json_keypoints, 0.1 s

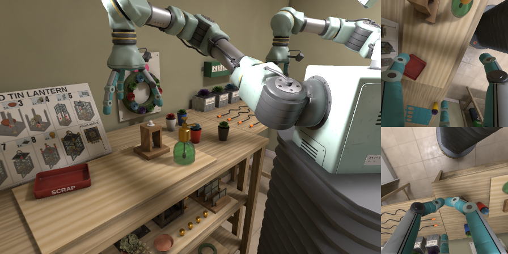R 447 59 277, 0 0 -100, 0 100 0, 60, tips 0 -8 147, 8 4 147, -83 49 139. L 164 588 280, 0 0 -100, 0 -100 0, 142, tips 0 82 147, 71 -41 147, -71 -41 147. Base. Camera -454 462 450, 93 -7 -37, -6 -100 2
{"right": {"points": [447.0, 59.4, 396.5, 446.6, 19.6, 276.5, 446.8, 99.3, 276.6], "thumb": [0.0, -8.0, 146.6], "index": [7.9, 4.3, 147.3], "middle": [-83.4, 48.5, 139.0]}, "left": {"points": [164.0, 588.6, 399.8, 163.7, 507.3, 280.0, 163.8, 669.4, 279.7], "thumb": [0.0, 82.0, 146.6], "index": [71.1, -41.0, 146.5], "middle": [-71.1, -41.1, 146.5]}, "base": [0.0, 0.0, 0.000]}

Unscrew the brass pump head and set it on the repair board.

{"right": {"points": [447.5, 59.5, 396.4, 447.2, 19.8, 276.4, 447.3, 99.3, 276.5], "thumb": [0.0, -8.0, 147.0], "index": [7.1, 3.7, 146.9], "middle": [-83.7, 48.8, 138.8]}, "left": {"points": [164.2, 588.5, 399.8, 164.1, 507.4, 279.9, 164.1, 669.5, 279.8]}, "base": [-7.4, 4.8, -0.051]}
